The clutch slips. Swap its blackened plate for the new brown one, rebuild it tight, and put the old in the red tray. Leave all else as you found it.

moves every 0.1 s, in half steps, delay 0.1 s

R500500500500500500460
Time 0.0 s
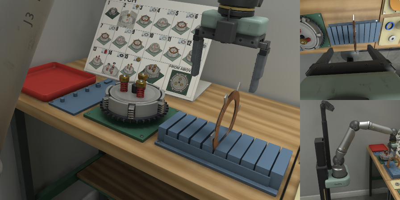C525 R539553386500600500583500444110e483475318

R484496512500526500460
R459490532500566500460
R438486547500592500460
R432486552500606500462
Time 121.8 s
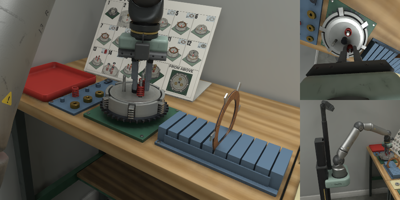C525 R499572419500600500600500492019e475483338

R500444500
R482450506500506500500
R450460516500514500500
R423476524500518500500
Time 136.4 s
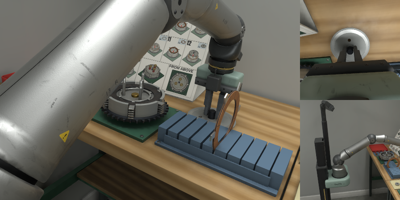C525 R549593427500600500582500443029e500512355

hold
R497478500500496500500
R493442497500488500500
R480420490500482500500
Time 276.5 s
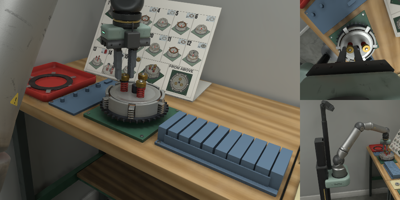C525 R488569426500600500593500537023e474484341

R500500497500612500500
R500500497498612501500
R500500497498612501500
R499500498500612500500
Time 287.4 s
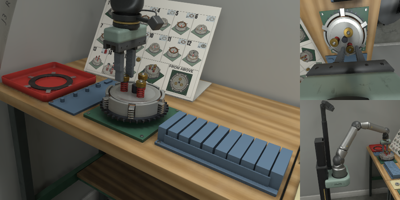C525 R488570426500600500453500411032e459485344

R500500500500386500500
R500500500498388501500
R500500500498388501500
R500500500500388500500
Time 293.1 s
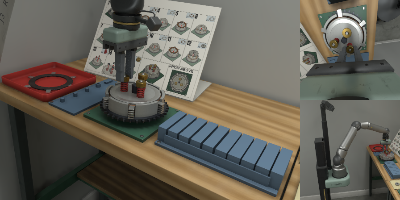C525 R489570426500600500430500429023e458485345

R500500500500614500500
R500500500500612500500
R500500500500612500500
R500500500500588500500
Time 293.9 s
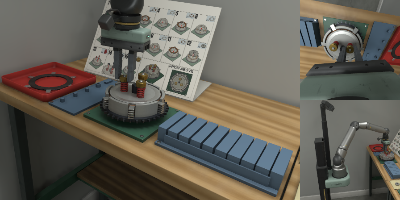C525 R488570426500600500407500536023e450488348

hold
hold
hold
R500496500
R500482500
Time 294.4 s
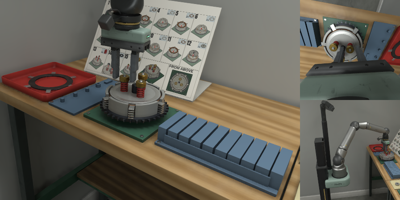C525 R488570426500600500407500536036e450488348

R500464500500498500500
R503442498500478500500
R510424493500458500500
R522422476500444500500
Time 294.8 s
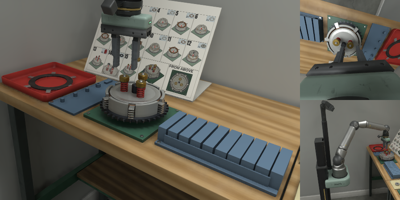C525 R489560426500600500403500525036e451486345

R537432463500438500500
R552452450500440500500
R563472440500444500500
R565484436498446501500
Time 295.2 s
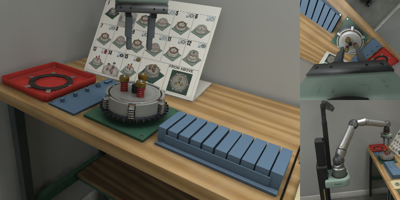C525 R498547416500600501402500480036e456480337

R566488437498448501500
R559490445500456500500
R546492454500466500500
R524496475499480498500
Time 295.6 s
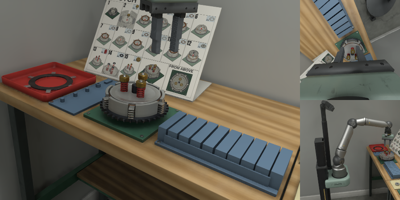C525 R512544403500600500416500446036e462475329

hold
R500500500
hold
hold
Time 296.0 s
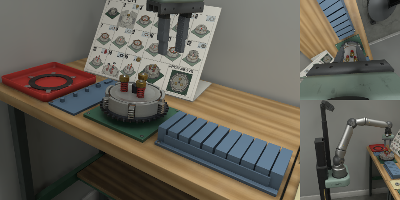C525 R514544401500600500419500441036e463474327

hold
hold
hold
hold
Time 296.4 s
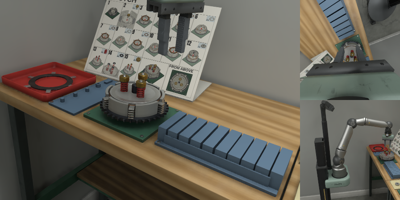C525 R514544401500600500419500441036e463474327

hold
hold
hold
hold
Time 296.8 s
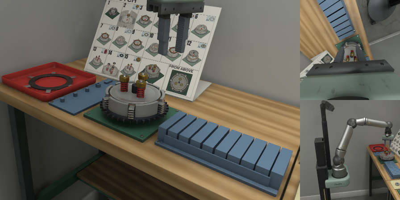C525 R514544401500600500419500441036e463474327

done
